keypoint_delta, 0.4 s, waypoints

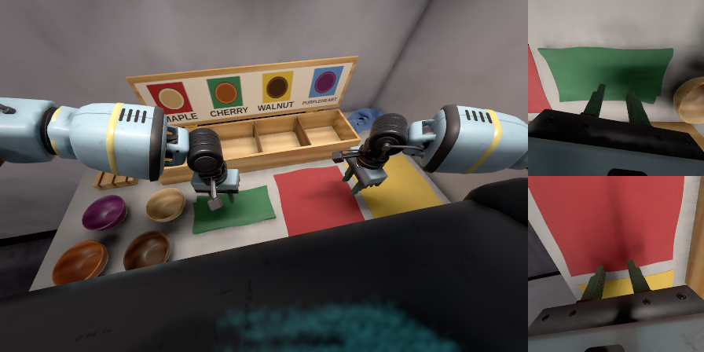R 274 477 294, 1 100 -1, -20 1 98, 40. L -121 476 245, 0 100 -1, -100 0 3, 38. Base. Head -12 55. Camera 552, 0 82 57, 100 0 0

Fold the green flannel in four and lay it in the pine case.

R502500501501500500501500500 L514501499501499489499499513 B500500500
